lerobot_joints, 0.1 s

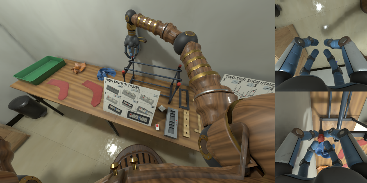R joints 20 96 -88 55 94 -95 -69, 876 -146 1075, 0 0 -100, -25 97 0, 30, tips 0 -25 179, 25 -1 179, 0 25 179, -25 0 178. L joints 38 101 86 51 -96 -100 1, 455 950 1149, 0 0 -100, 0 -100 0, 30, tips 0 25 179, 25 0 179, 0 -25 179, -25 0 179. Torso joints 294. Base. Head -13 51. Camera 112 -14 1532, 60 -14 -78, -23 -97 0
{"right_j1.pos": 20.2, "right_j2.pos": 96.3, "right_j3.pos": -88.1, "right_j4.pos": 55.5, "right_j5.pos": 94.2, "right_j6.pos": -94.7, "right_j7.pos": -68.6, "right_grip.pos": 15, "right_thumb_x.pos": 0.0, "right_thumb_y.pos": -24.8, "right_thumb_z.pos": 178.7, "right_index_x.pos": 24.9, "right_index_y.pos": -0.5, "right_index_z.pos": 178.8, "right_middle_x.pos": -0.2, "right_middle_y.pos": 24.8, "right_middle_z.pos": 178.9, "right_ring_x.pos": -25.0, "right_ring_y.pos": -0.4, "right_ring_z.pos": 178.3, "left_j1.pos": 37.7, "left_j2.pos": 101.1, "left_j3.pos": 86.2, "left_j4.pos": 50.6, "left_j5.pos": -96.1, "left_j6.pos": -99.8, "left_j7.pos": 0.8, "left_grip.pos": 15, "left_thumb_x.pos": 0.0, "left_thumb_y.pos": 25.1, "left_thumb_z.pos": 178.7, "left_index_x.pos": 24.6, "left_index_y.pos": 0.0, "left_index_z.pos": 178.9, "left_middle_x.pos": 0.0, "left_middle_y.pos": -24.6, "left_middle_z.pos": 178.9, "left_ring_x.pos": -24.6, "left_ring_y.pos": 0.0, "left_ring_z.pos": 178.9, "t1.pos": 294.4, "forward.pos": 0.0, "left.pos": 0.0, "turn_left.pos": 0.0, "pan.pos": -13.0, "tilt.pos": 51.4}

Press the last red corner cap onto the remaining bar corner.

{"right_j1.pos": 20.0, "right_j2.pos": 97.0, "right_j3.pos": -87.4, "right_j4.pos": 55.3, "right_j5.pos": 94.4, "right_j6.pos": -95.7, "right_j7.pos": -68.6, "right_grip.pos": 25, "right_thumb_x.pos": 0.0, "right_thumb_y.pos": -36.5, "right_thumb_z.pos": 178.7, "right_index_x.pos": 36.1, "right_index_y.pos": 0.5, "right_index_z.pos": 178.8, "right_middle_x.pos": -0.2, "right_middle_y.pos": 36.5, "right_middle_z.pos": 178.9, "right_ring_x.pos": -36.1, "right_ring_y.pos": -0.4, "right_ring_z.pos": 178.9, "left_j1.pos": 37.7, "left_j2.pos": 101.1, "left_j3.pos": 86.2, "left_j4.pos": 50.6, "left_j5.pos": -96.1, "left_j6.pos": -99.8, "left_j7.pos": 0.8, "left_grip.pos": 15, "left_thumb_x.pos": 0.0, "left_thumb_y.pos": 24.6, "left_thumb_z.pos": 178.2, "left_index_x.pos": 24.9, "left_index_y.pos": 0.0, "left_index_z.pos": 178.7, "left_middle_x.pos": 0.0, "left_middle_y.pos": -24.9, "left_middle_z.pos": 178.7, "left_ring_x.pos": -24.9, "left_ring_y.pos": 0.0, "left_ring_z.pos": 178.7, "t1.pos": 294.5, "forward.pos": 0.0, "left.pos": 0.1, "turn_left.pos": 0.0, "pan.pos": -13.1, "tilt.pos": 51.4}
